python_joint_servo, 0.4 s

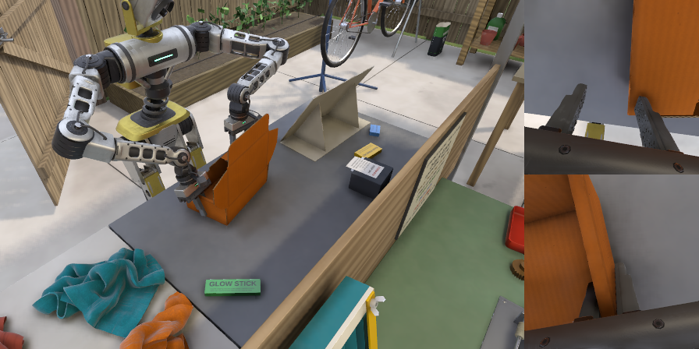R joints 80 43 -116 108 45 -54 76, 449 -167 821, 39 7 -92, 16 -99 0, 10. L joints 80 38 -99 118 76 -80 79, 352 109 899, 1 0 -100, -5 -100 0, 58. Torso joints 449. Base. Camera 1126 -660 1659, -50 58 -64, 75 66 0
right.servo_j([1.389, 0.756, -2.018, 1.891, 0.791, -0.935, 1.327])
right.gripper.move(0.010)
left.servo_j([1.404, 0.656, -1.729, 2.058, 1.323, -1.401, 1.381])
left.gripper.move(0.058)
torso.move(0.449)
base.move(0.000, 0.000, 0.000)

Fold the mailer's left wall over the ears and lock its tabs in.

right.servo_j([1.360, 0.742, -2.022, 1.873, 0.738, -0.929, 1.362])
left.servo_j([1.375, 0.500, -1.742, 1.940, 1.189, -1.400, 1.682])
torso.move(0.448)
